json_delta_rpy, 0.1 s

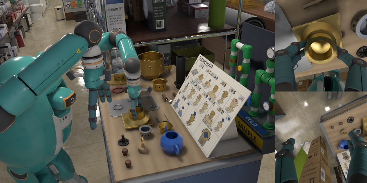R 410 -298 314, 0 0 -100, 0 100 0, 126, tips 0 -75 146, 12 74 147, -12 74 147. L 446 89 67, 0 0 -100, 0 -100 0, 64, tips 0 40 146, 12 -40 147, -12 -41 147. Base. Camera 644 -956 727, -15 87 -46, 99 14 -7

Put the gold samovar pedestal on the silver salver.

{"left": {"position": {"x": 0.1, "y": 6.9, "z": 7.5}, "grip": 0.38, "thumb": {"thumb_x": 0.0, "thumb_y": -2.8, "thumb_z": -1.0}, "index": {"index_x": 0.0, "index_y": 1.8, "index_z": -0.7}, "middle": {"middle_x": 0.0, "middle_y": 1.7, "middle_z": -1.0}}}
